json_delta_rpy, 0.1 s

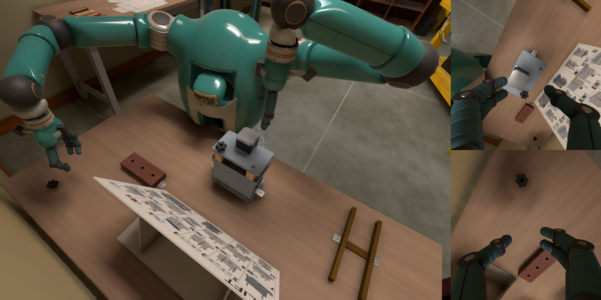R 521 -300 137, 0 1 -100, -90 -44 0, 46, tips 0 -32 145, 12 31 146, -12 31 147. L 319 220 332, 0 -1 -100, 98 22 0, 60, tips 0 39 145, 12 -38 146, -12 -38 146. Base. Camera 763 254 682, -63 -18 -75, -34 94 6

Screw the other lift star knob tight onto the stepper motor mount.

{"right": {"position": {"x": 9.7, "y": -17.0, "z": -13.2}, "rotation": {"roll": 0.1, "pitch": 0.1, "yaw": -1.6}}}
